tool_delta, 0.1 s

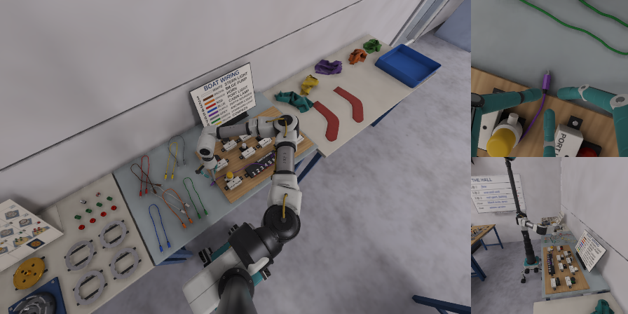R -143 1028 409, -3 99 -12, -43 10 90, 24, tips 0 -18 199, 16 9 199, -16 9 200. Base. Camera 1101, 0 89 46, 100 0 0

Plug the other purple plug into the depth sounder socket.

R507499499495494478501t500500500i500500500m500500500
